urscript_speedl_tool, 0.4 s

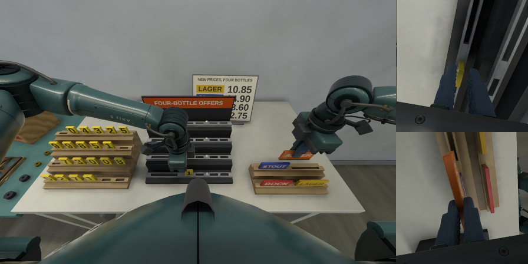R 306 371 249, 0 100 0, 0 0 -100, 7. L -54 440 238, 1 100 1, -1 -1 100, 16. Base. Head 0 48. Camera 531, 0 74 67, 100 0 0

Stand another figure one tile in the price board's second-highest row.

speedl(in_tool([-0.240, 0.003, 0.020, 0.00, 0.00, 0.00]), a=5) # right
rq_move(255) # right
speedl(in_tool([0.233, -0.010, -0.020, 0.00, 0.00, 0.00]), a=5) # left
rq_move(218) # left
set_base([0.000, 0.000, 0.000])
set_head([0.00, 0.00])
